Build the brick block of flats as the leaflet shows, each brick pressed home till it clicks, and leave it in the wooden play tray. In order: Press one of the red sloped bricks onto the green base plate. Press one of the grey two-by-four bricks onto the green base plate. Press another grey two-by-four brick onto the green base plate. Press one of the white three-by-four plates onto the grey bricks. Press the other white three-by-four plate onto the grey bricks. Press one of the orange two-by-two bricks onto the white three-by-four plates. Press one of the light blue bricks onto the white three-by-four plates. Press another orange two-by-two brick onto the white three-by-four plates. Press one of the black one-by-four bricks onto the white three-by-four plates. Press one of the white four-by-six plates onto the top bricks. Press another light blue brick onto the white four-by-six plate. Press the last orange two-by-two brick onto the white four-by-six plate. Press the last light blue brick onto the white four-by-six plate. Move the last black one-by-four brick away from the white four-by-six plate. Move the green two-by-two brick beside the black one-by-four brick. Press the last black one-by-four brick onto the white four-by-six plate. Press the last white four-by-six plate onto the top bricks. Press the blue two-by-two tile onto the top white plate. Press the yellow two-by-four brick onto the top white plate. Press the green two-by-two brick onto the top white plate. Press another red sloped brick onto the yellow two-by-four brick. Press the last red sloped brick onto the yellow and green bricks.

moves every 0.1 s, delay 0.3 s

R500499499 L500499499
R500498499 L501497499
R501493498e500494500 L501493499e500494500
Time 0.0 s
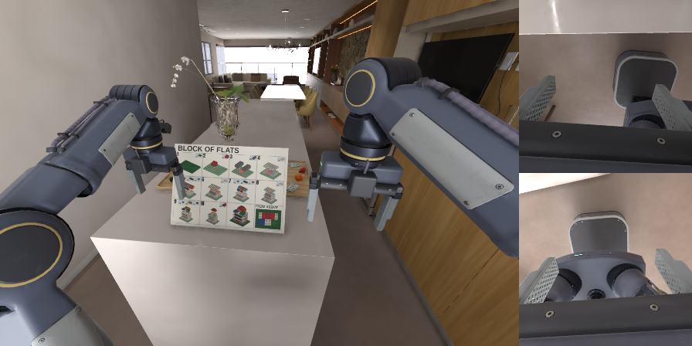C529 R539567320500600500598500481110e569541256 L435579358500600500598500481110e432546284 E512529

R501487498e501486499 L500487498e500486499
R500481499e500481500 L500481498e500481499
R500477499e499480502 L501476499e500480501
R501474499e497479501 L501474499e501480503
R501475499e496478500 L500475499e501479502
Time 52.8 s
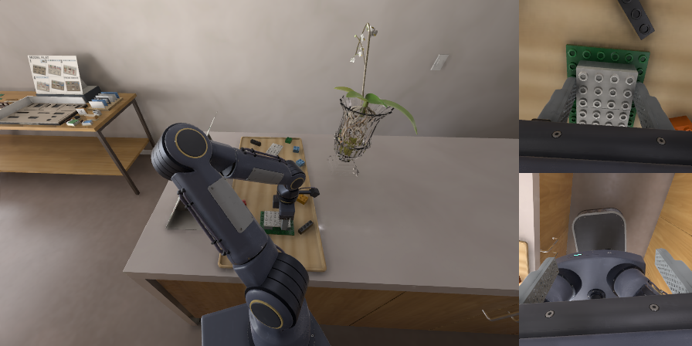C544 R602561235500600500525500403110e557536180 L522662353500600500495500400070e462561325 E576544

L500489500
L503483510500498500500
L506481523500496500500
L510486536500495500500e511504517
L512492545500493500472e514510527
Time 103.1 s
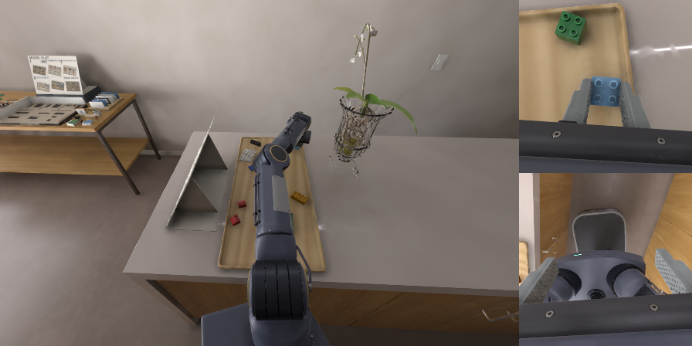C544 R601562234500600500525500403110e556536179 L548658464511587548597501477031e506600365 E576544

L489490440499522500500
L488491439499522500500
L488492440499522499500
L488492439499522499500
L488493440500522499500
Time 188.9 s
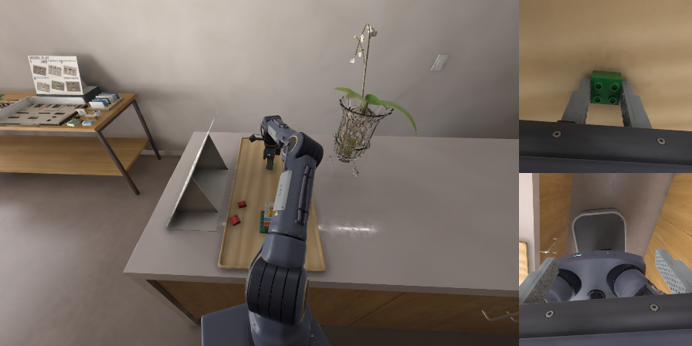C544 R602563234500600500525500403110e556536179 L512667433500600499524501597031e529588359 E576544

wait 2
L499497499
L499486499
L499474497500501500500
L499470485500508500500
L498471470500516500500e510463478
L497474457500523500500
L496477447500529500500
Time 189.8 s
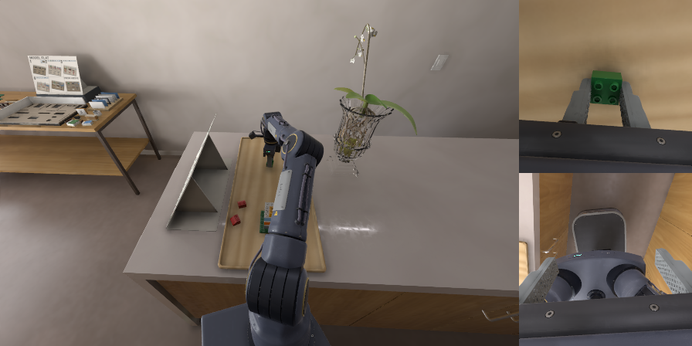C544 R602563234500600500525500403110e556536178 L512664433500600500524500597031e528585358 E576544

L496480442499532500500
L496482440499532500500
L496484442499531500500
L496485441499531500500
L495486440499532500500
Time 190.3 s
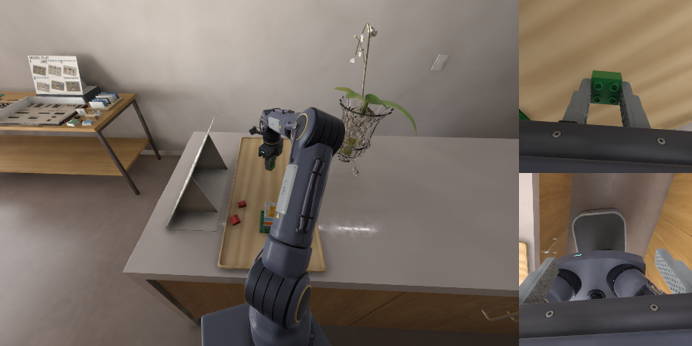C544 R602562234500600500525500403110e556536179 L511649410500600500565500576031e530558340 E576544

L496488441500532500500
L496490444500530501500
L496491448499527501500
L496494461499519500500
L498497474500511500500
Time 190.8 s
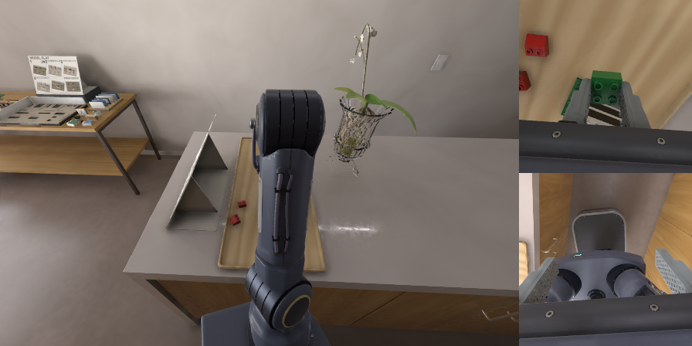C544 R602562235500600500525500403110e556536179 L509641378501600500597499526031e506538313 E576544

L499498485500505501500
hold
hold
hold
hold
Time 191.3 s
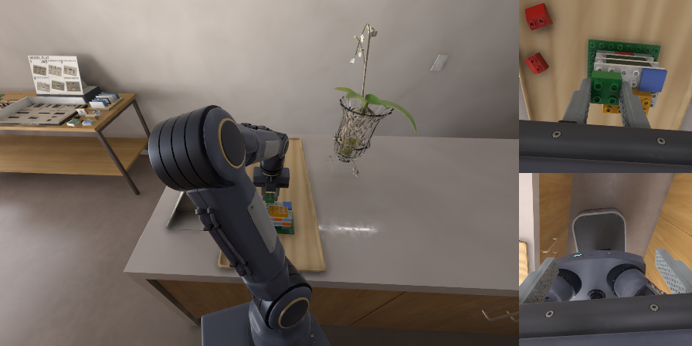C544 R602562235500600500525500403110e557536179 L509639360500600500600500494031e481539299 E576544

hold
L500500499
hold
L500500499
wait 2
L499502499
L499506499
L499509499
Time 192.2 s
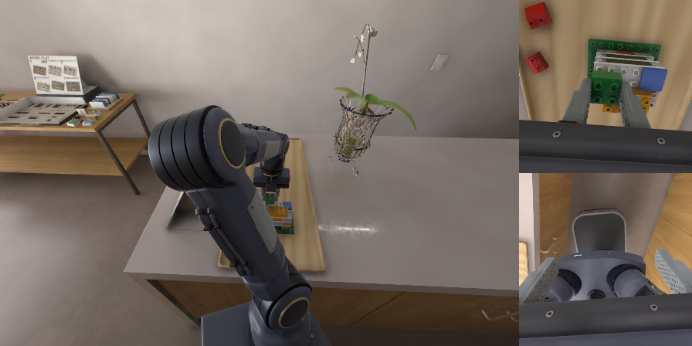C544 R602562235500600500525500403110e557536179 L509639359500600500600500495031e482539299 E576544

L500510499
L500509498
L500506499500500500500
L499505499
L499505499
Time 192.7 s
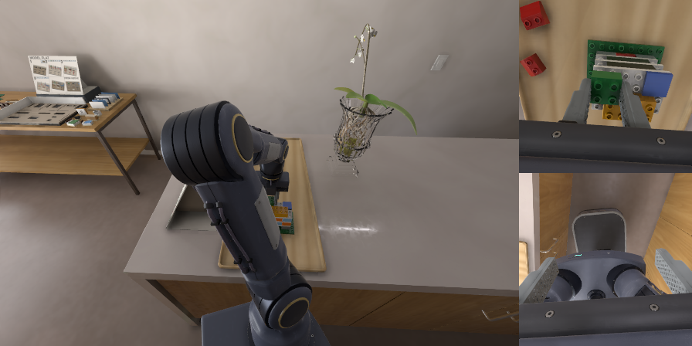C544 R602562235500600500525500403110e557536179 L509644359500600500600500495031e484538301 E576544

L500508499
L500513499
L500511499
L500511499
hold
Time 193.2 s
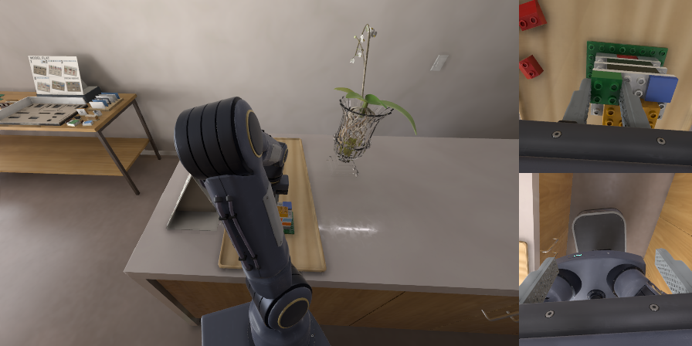C544 R602562235500600500525500403110e557536180 L509647360500600500600500495031e488538303 E576544

hold
L500505499
L500501499500500500510
L500500499500500500508
hold
hold
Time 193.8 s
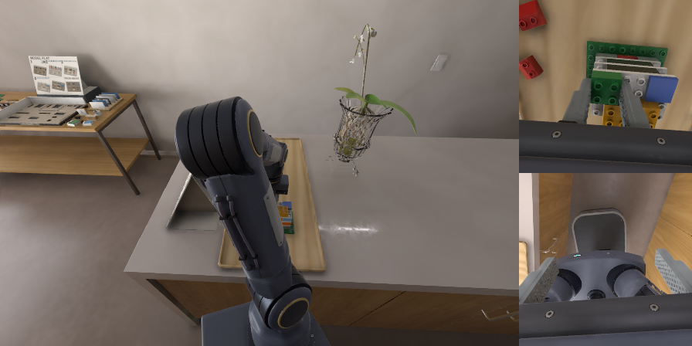C544 R602562235500600500525500403110e557536180 L508646360500600500600500495031e488538303 E576544

hold
L499499499
L499497499
L499487499
L498477500500500500503
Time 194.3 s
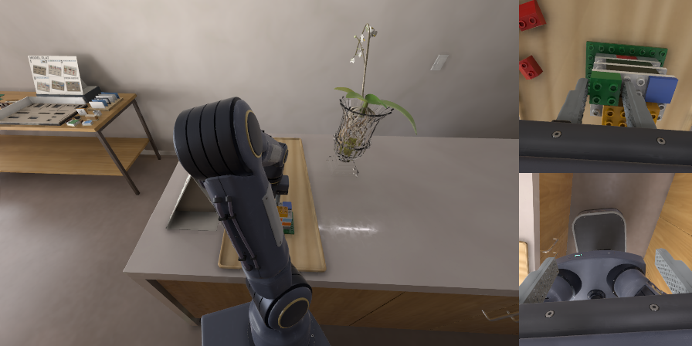C544 R602562235500600500525500403110e557536179 L509647359500600500600500495039e487538303 E576544

L489475505500497500500
L479480512500493500500
L468493518500490499500
L462507522499489499500
L467514519499490500500
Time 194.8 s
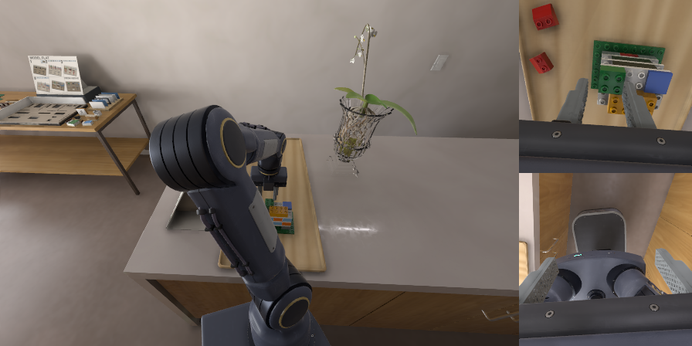C544 R602562235500600500525500403110e557536179 L505638361499600500600501498042e482539299 E576544

L475517514500492501500
L478518512501493501500e570502537
L480522512501492501500
L480532512501490500500
L486533508501491500500
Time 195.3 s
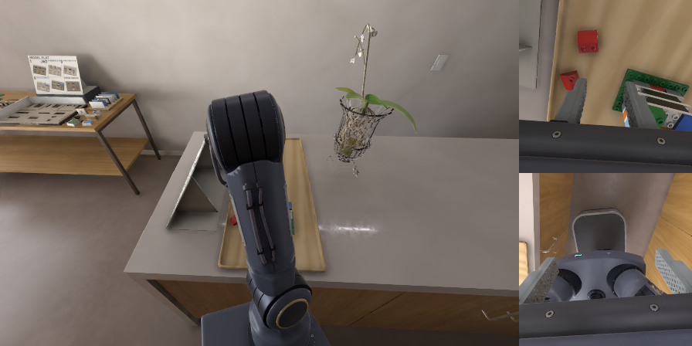C544 R602562235500600500525500403110e557536179 L490642370501600498599500515042e495538308 E576544

L492526502501494500500
L498514499
hold
hold
L499499499500499500500
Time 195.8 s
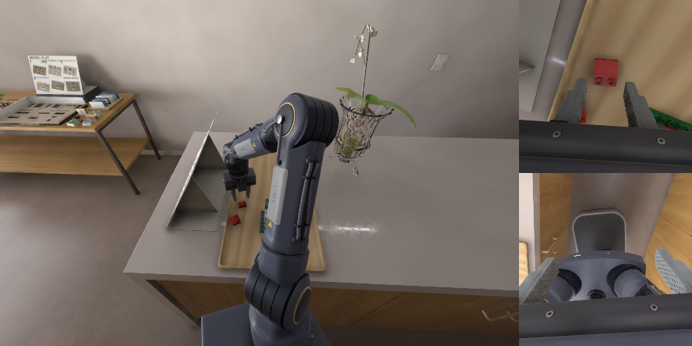C544 R602562235500600500525500403110e557536179 L481658375500600499596500530042e520548330 E576544

hold
hold
L500504499
L500510499
L499515498
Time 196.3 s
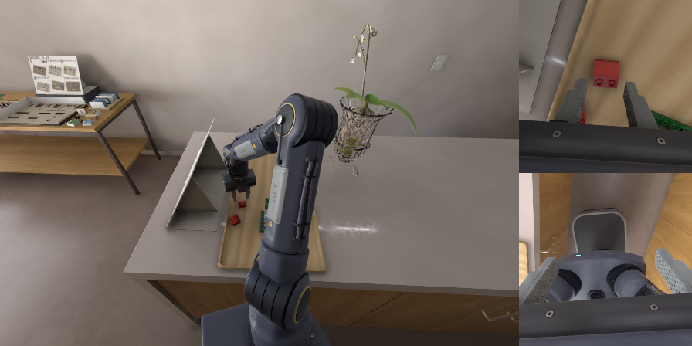C544 R602562235500600500525500403110e557536179 L481659375500600499595500530042e520549331 E576544

L500518498
L500514499
L499507499500500500460
L499502499
hold
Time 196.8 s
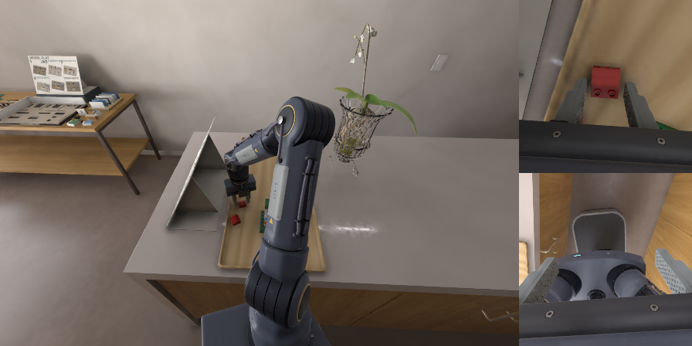C544 R602562235500600500525500403110e557536179 L481666375500600499595500530042e521552335 E576544

hold
hold
hold
hold
hold
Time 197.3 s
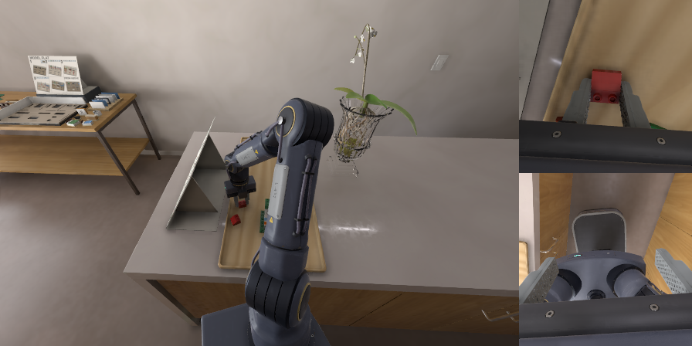C544 R602563235500600500525500403110e557536179 L481667375500600499595500530031e521553337 E576544

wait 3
L500490498
L500478498
L500471498501507500500e496484480
L502468497500517499500
L506467495500527499500
L511466492500533500500
L516469487500536500500
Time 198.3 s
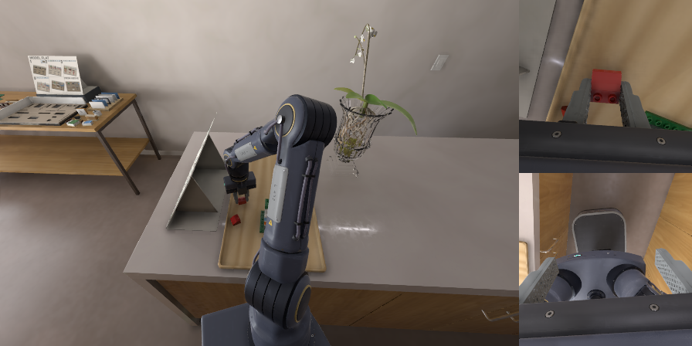C544 R602563235500600500525500403110e557536179 L482661375500600499596500529031e520549331 E576544

L520473484500537500500
L523477483500537500500
L525481482500536500500
L528485481500536500500
L530489480500537500500
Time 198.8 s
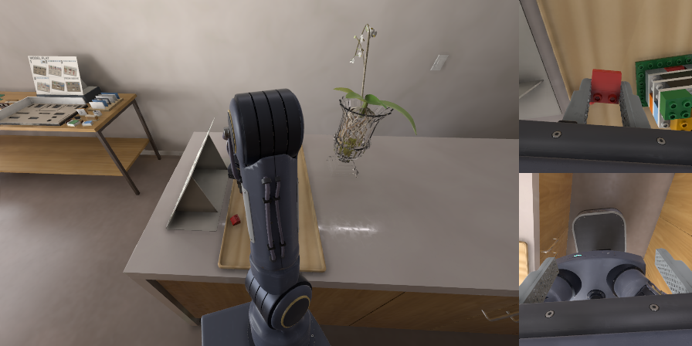C544 R602563235500600500525500403110e557536179 L489643370501600500594499465031e496537308 E576544

L530492479500537500500
L530496479499536500500
L530499479499535500500
L527502481500532499500
L521505485500525499500
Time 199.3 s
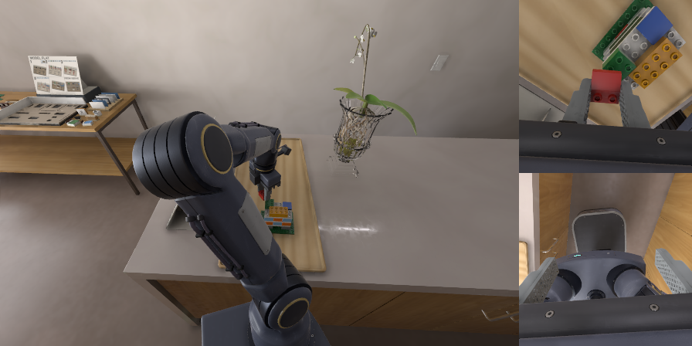C544 R602563235500600500525500403110e557536179 L505635360500600500549500413031e477540296 E576544

L514508490500516500500
L507506494500509500500
L502502497
L500500499
hold
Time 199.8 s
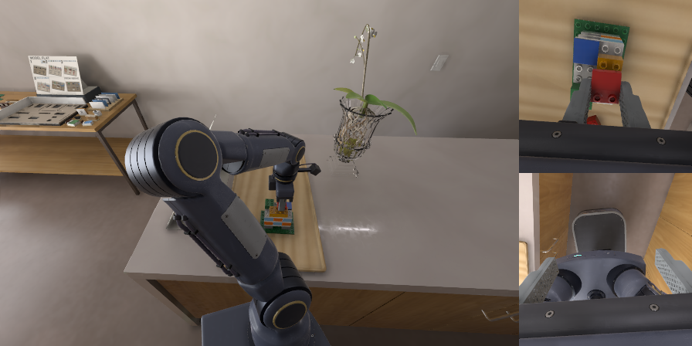C544 R602563235500600500525500403110e557536179 L518637352500600500500500400031e473542299 E576544

hold
L500502499
L500506499501499501500
L500507499
L500506499500500501500
L500508499
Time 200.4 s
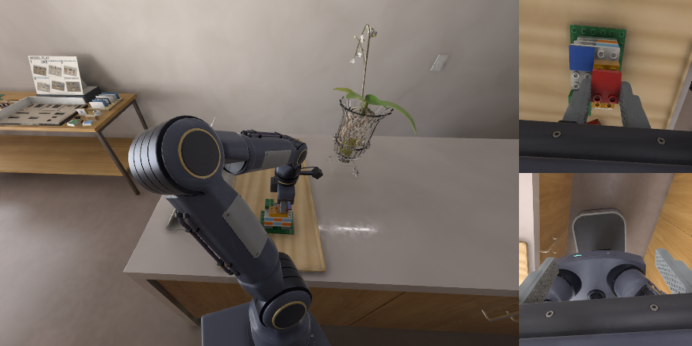C544 R602563235500600500525500403110e557536179 L519639351500600500494500400031e474542299 E576544

L500512499
L500512500
hold
hold
hold
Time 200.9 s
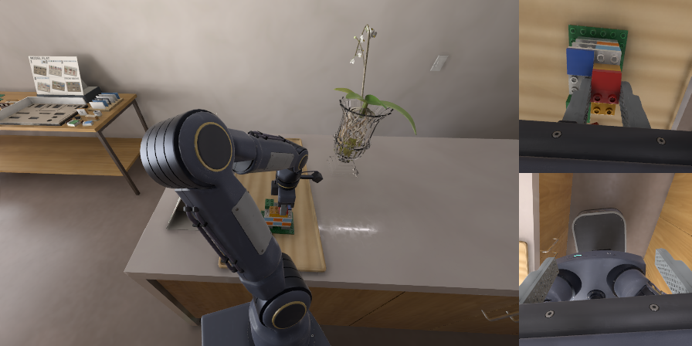C544 R602563235500600500525500403110e557536180 L519642351499600500495500400031e478541302 E576544

L499505499
L499501499500500500510
L499500499500500500508
hold
hold
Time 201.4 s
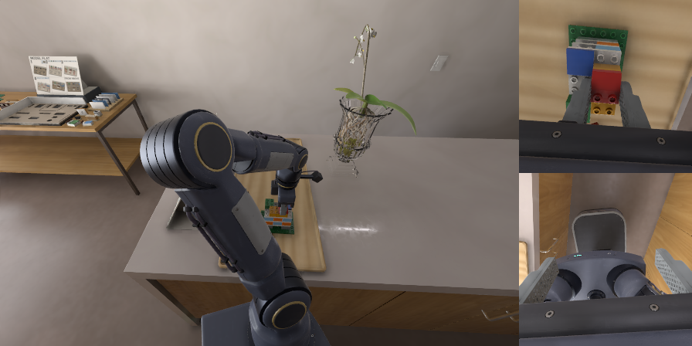C544 R602563235500600500525500403110e557536179 L519642351499600500495500400031e477541301 E576544

L500499500
hold
L500497499
L500488499
L498478499500498500503
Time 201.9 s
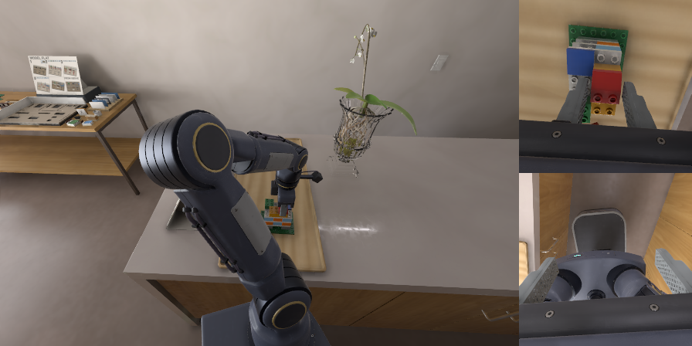C544 R602563235500600500525500403110e557536179 L519642351499600500495500400039e477541301 E576544

L493478500500489500500
L489485501500478500500
L484491501500468500500
L481497501500462500500
L480501502500460500500
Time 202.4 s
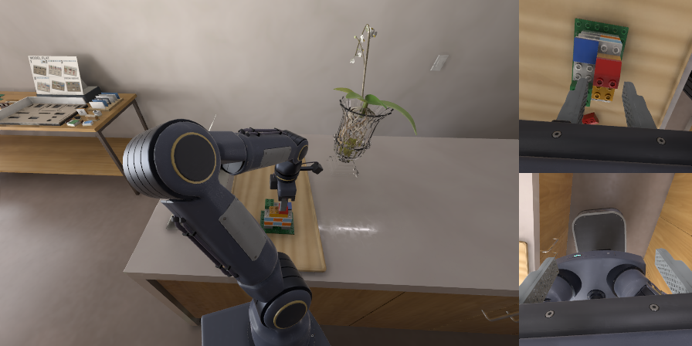C544 R602563235500600500525500403110e557536179 L518635351499600500502500400039e473543298 E576544

L480502502500460500500
L480504502500460500500
L481505502500461500500
L481506502501460500500
L481506502501459500500
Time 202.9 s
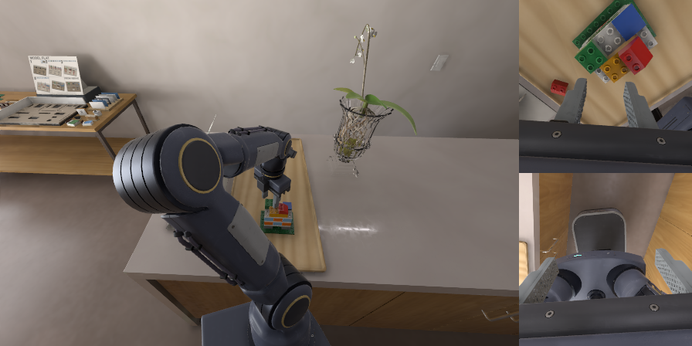C544 R602563235500600500525500403110e557536179 L508633352499600499566500425042e475541291 E576544

L482507501500461500500
L481508502500460500500
L482509502500461500500
L482509502501460500500
L483509502501461500500
